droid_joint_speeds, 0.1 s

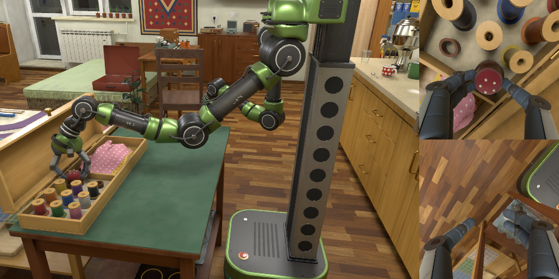R joints 26 -10 125 -14 -77 -159, 400 -405 709, 0 0 -100, -67 74 -1, 50, tips 0 -34 146, 12 32 147, -12 33 147. L joints 16 44 68 -10 -73 -165, 735 432 821, 0 0 -100, 85 53 0, 40, tips 0 28 145, 12 -30 146, -12 -27 147. Torso joints 458. Base. Camera 172 1264 1371, 12 -90 -42, -99 -14 1

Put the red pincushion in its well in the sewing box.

[0.00, 0.00, 0.00, 0.00, 0.00, 0.00, 0.60, 0.000, 0.000, 0.000, 0.000, 0.000, 0.000, 0.000, 0.000, 0.000, -0.01, -0.02, 0.00, -0.01, 0.02, 0.02, 0.80, 0.000, 0.000, 0.000, 0.000, 0.000, 0.000, 0.000, 0.000, 0.000, 0.000, 0.000, 0.000, 0.00]
